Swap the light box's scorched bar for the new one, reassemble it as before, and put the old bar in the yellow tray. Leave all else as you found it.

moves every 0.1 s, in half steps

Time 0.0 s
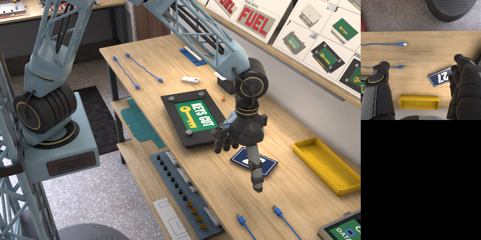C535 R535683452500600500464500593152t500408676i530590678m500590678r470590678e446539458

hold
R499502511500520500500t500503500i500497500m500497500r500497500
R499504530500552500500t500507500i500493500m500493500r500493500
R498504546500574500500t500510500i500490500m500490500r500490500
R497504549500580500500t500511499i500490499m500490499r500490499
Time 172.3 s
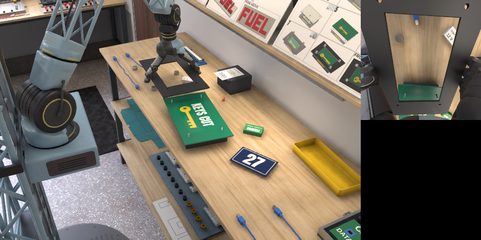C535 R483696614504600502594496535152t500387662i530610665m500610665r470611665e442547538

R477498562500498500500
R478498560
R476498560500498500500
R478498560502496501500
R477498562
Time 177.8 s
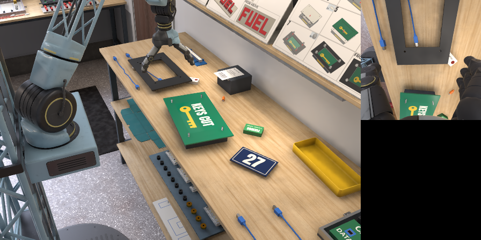C535 R478692628503600501593497536152t500392665i530608666m500608666r470608666e440549542

R543496381499506502500t500495497
R543498381497504501500
R544498384497504501500
R542498383498506504500
R542498383
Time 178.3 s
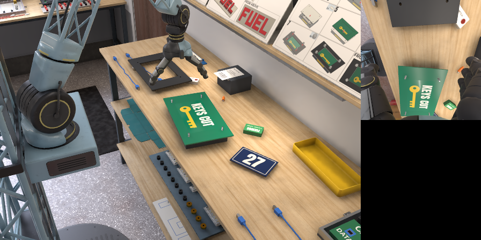C535 R492691593501600501595499531152t500387662i530611664m500610664r470610664e441541525

R545498382497504501500
R543498385497506501500e505486443
R539498390499506502500e506488445
R533498412499504502500
R522498440
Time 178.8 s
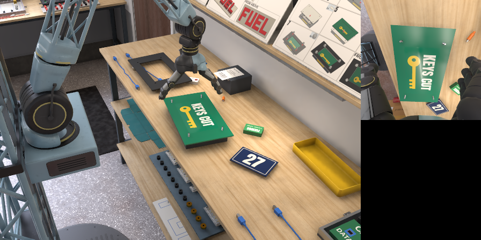C535 R503691564500600501596500527152t500387662i530611664m500610664r470610664e443538510

R512500470
R503500488
hold
hold
R505518485500502496500
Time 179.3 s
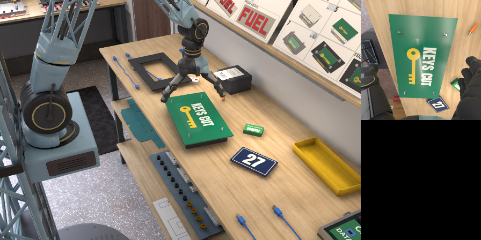C535 R504691560500600500596500527152t500387662i530611664m500610664r470610664e443537509

R509540467501502494500
R512560457502500492500
R512570457502500490500
R507564472
R502548490
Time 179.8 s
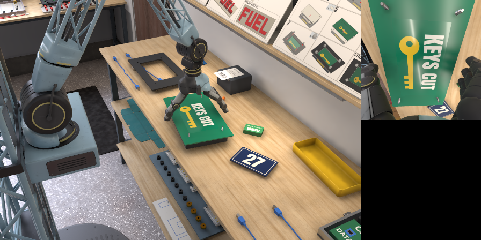C535 R507706550506600502596494526152t500387662i530611664m500610664r470610664e450541510

R501526498
hold
R498500499
hold
Rt500502502i500498502m500500501r500499501
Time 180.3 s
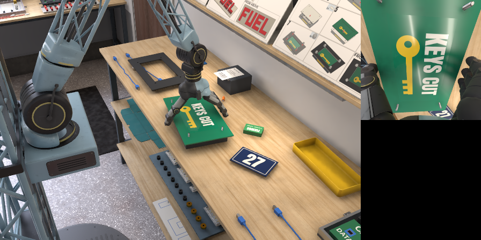C535 R507709550506600502596494526152t500387662i530611664m500610664r470610664e452543512

Rt500505504i500494504m500496504r500495504
Rt500509507i500491507m500492507r500492507
Rt500511508i500489508m500489508r500489508
Rt500511508i500489508m500488508r500488508
Rt500503502i500500499m500500499r500499500
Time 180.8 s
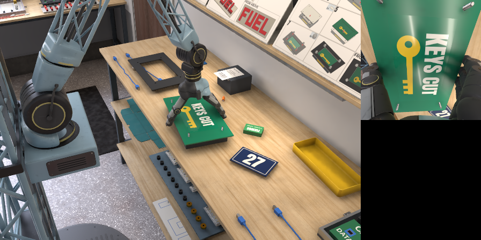C535 R507709550506600502596494526152t500393667i530603671m500603671r470603671e452543512

Rt500505502
Rm500501498
Ri500499500m500499500r500499500
Ri500498501m500498501r500498501
Rr500497501
Rt500504503i500497502m500497502
R502498501t500505503r500497502
Rt500506504i500497502r500497502
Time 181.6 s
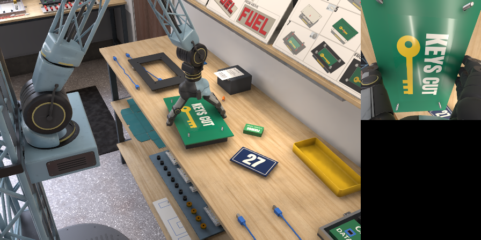C535 R507709550506600502596494527152t500394667i530603670m500603670r470603670e452543512

R500496500t500508504i500497502m500497502r500496502
R500494500t500509505i500496502
R500492500t500509505i500495502m500496502r500495502
R500488500t500509505m500495502r500495503
R500488500t500510505r500494503
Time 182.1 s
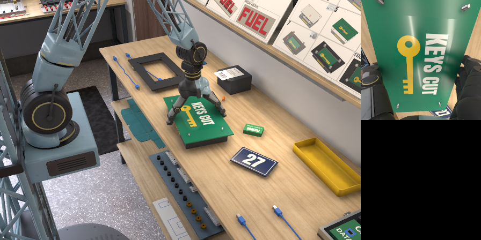C535 R507707550506600502596493526152t500395668i530602670m500602670r470603670e451542511

R500490500t500511506i500495503
Ri500494503m500495503
hold
Rt500512506i500493503m500493503r500493503
Rt500513507i500492504r500492504
R501496498
R500494500t500515507i500492504m500493504r500492504
R500490500
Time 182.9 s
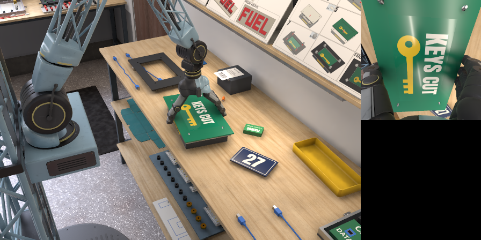C535 R507706550506600502596494526152t500395668i530602671m500602670r470602671e450541511

R502488501t500516508i500491504m500492504r500491504
R502486501t500516508i500490504m500491504r500490505
R502482501
R500478500t500518509m500491504r500489505
R500470500500504500500
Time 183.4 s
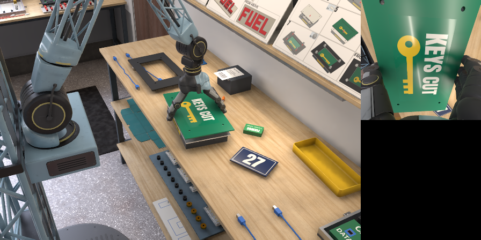C535 R507702550506600502596493527152t500396668i530601671m500602671r470602671e447539509

R499466502500508500500
R496466509500510500500
R491474518500508500500t500518508i500489505
R489486532500510500500
R484494543499512502500
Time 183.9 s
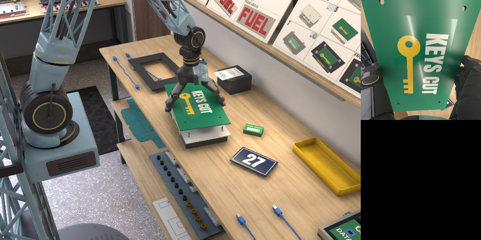C535 R506695554507600501598493518152t500396669i530602671m500602671r470602671e441537509

R480498552499514502500
R474498559500514500500
R473498562500516500500
R474498563500516500500
R476500564500516500500
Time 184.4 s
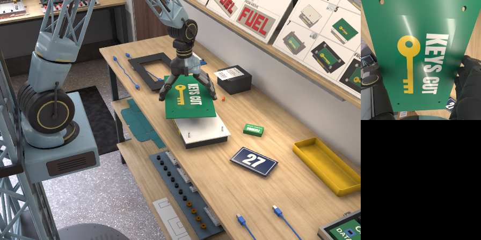C535 R499695570506600500600494503152t500397669i530602671m500602671r470602671e439538519

R475500561500516500500
R475498561502516501500
R474498563502516501500
R474498563500516500500
R474498563500516500500
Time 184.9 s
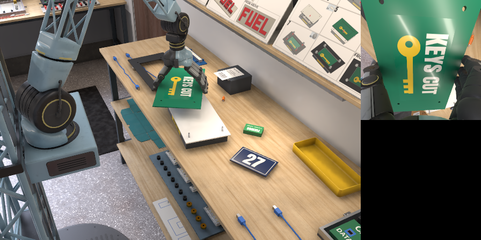C535 R493695585506600499599494489152t500397669i530602671m500602671r470602671e437541529

R474498563500516500500t500516508i500488506
R475498561502516501500
R474498563502516501500
R475498561500516500500e495514533
R475498561500516500500
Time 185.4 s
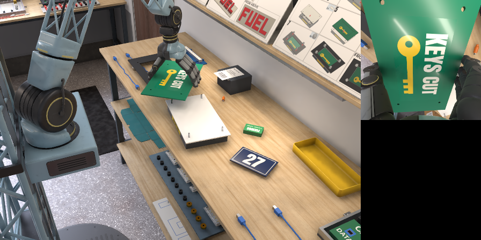C535 R486695603505600498596494473152t500396668i530601671m500602671r470602671e434544538

R474498563502516501500
R474498563502516501500
R475498561500516500500
R475500561500516500500
R474498563501516498500
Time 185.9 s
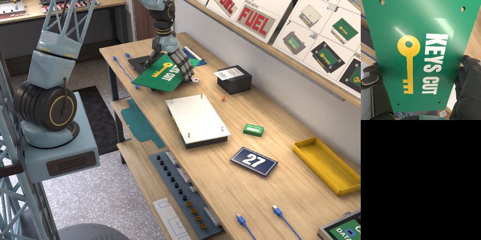C535 R478696621505600497590494456152t500396668i530601671m500602671r470602671e431549549

R474498563501516498500
R476498564502518501500
R475498561502518501500
R475498561502516501500
R473498562500516500500
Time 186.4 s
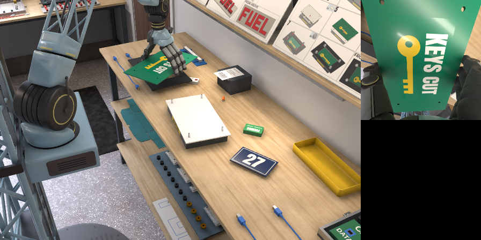C535 R471695639504600497581495442152t500396668i530601671m500602671r470602671e427555559

R477498562500516500500
R475498561502516501500
R475498561502516501500
R475498561500516500500
R474498563500516500500
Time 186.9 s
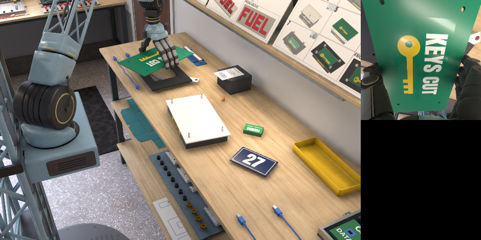C535 R464695656503600496571495430152t500396668i530601671m500602671r470602671e423563569

R475498561503516499500
R475498561503516499500
R475498561500516500500
R474500563500516500500
R477498562502516501500t500516507i500488505m500490504r500488505
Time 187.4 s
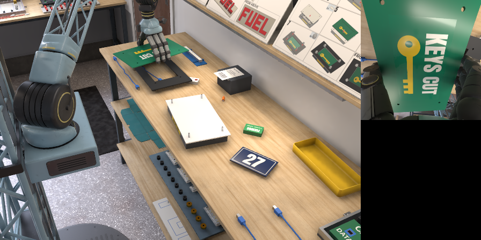C535 R457696673503600495559494419152t500396668i530601671m500602671r470602671e419573580

R477498558502516501500
R481504549502514501500
R484512539502512501500
R490522526503510499500
R496532514501510498500e504524515
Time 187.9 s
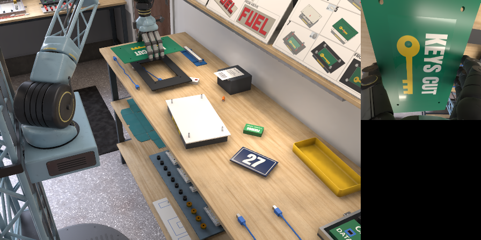C535 R452699685502600496548495412152t500396668i530600672m500601671r470601671e416583587

R497538505500510500500
R500536500502510501500
R501520498
hold
hold
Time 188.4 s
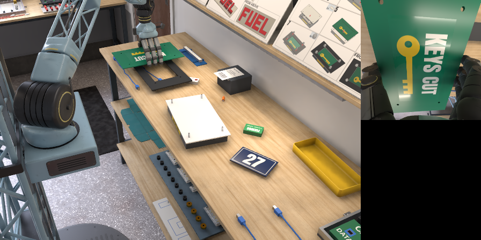C535 R452706686502600496542496409152t500396668i530600672m500601671r470601671e417586590

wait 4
R499496497
hold
hold
R500498500
hold
R500504500498502499500
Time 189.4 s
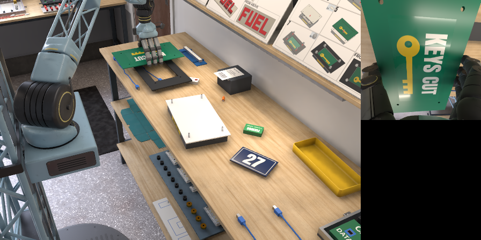C535 R452706686502600496542496409152t500396668i530600672m500601671r470601671e417586589

R501518498496502498500
R499528497
R501526498
R500520500501500498500
R500518500
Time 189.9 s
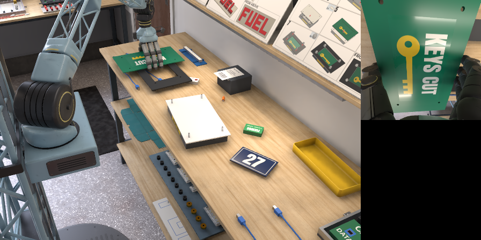C535 R452712685503600494541494409152t500396668i530600672m500601671r470601671e417590592

R498512499
hold
hold
R500500500
hold
R500502500t500508505i500495503m500496502r500495503
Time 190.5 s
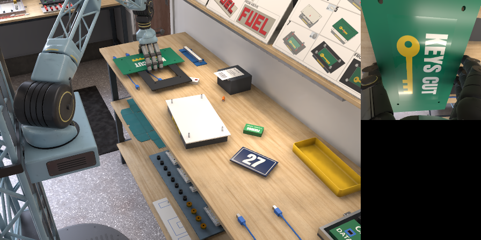C535 R452714685504600494541493409152t500396668i530601671m500601671r470601671e416591592

Rt500499500i500500501m500500501r500500501
Ri500501500m500501500r500500499
Rt500500499i500500499m500500499r500500499
Rt500500499i500500499m500500499r500500499
Rt500499499i500501499m500501499r500501499
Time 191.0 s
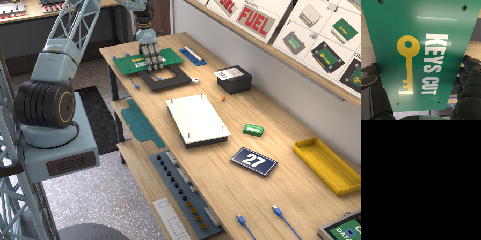C535 R452714685504600494541493409152t500394666i530603670m500603670r470603670e416591592

Rt500496497i500503497m500503497r500503498
Rm500503497r500503497
Ri500503498m500503498r500503498
Rt500498499i500505497m500504498r500504497
R501484498t500498499i500505497m500504498r500504497
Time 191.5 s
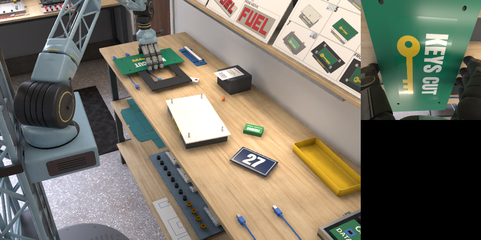C535 R452714685503600494541494409152t500390664i530608667m500607666r470607666e416591592

R501458498t500498499m500503498r500504498
R501428498500494500500t500501501i500496503m500498502r500498502
R502408496500482500500t500504503m500496503
R508416479502476501500i500495504r500495504
R517444455501476503500t500504503i500497502m500496503r500496503
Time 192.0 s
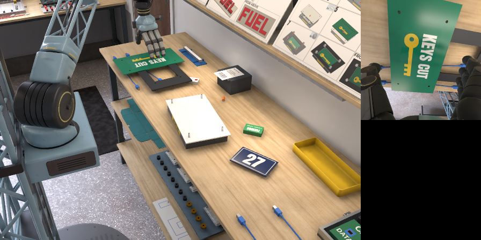C535 R452696684504600496551494414152t500391665i530605669m500606668r470606668e416580586

R530472428499476502500t500499500i500501500m500501500r500501500
R541488404500472500500t500504502i500497501m500498501r500498501
R544494388500468500500t500500501i500499501m500499501
R545496382501466503500t500502501m500499501r500498501
R547498383499466502500t500508504i500496502m500496502r500495502
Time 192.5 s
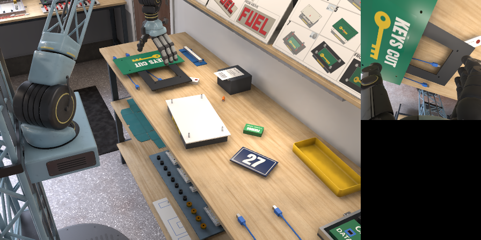C535 R465692655504600498575496434152t500393667i530604670m500604670r470604669e422562569

R547498383499466502500t500502501i500500501m500499501r500500501
R546496385499466502500i500501499
R548496385499468502500t500497499i500502499
R546498385499468502500e532462427
R547498383499466502500
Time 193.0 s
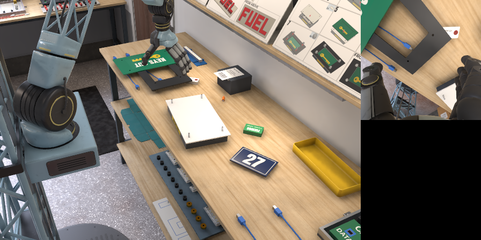C535 R477692624503600500592497462152t500394668i530603670m500603670r470604670e431549549

R549498384499466502500
R546498385499468502500
R546498385499468502500
R546498385499466502500
R549498384497466501500
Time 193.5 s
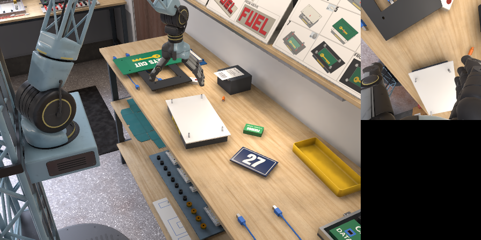C535 R491692592501600500600499494152t500394668i530603670m500603670r470604670e437541529

R546498385497466501500
R545498386499468502500
R547498387499468502500
R542498403499472502500
R529500425497480501500
